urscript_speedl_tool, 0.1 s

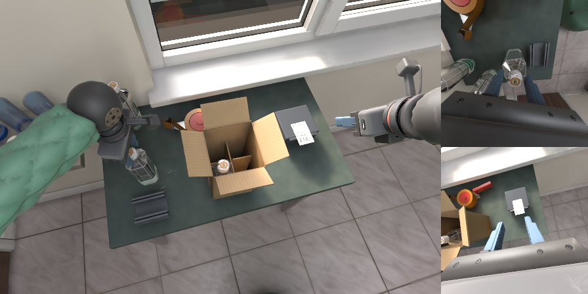R 307 474 281, -13 87 48, 97 0 26, 44. L -210 589 242, 0 100 0, -6 0 -100, 44. Base. Camera 805, 3 91 40, 100 -3 0

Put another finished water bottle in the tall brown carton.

speedl(in_tool([0.000, 0.000, 0.000, 0.00, 0.00, 0.00]), a=5) # right
rq_move(154) # right
speedl(in_tool([0.000, 0.000, 0.000, 0.00, -0.03, 0.00]), a=5) # left
rq_move(154) # left
set_base([0.000, 0.000, 0.00])
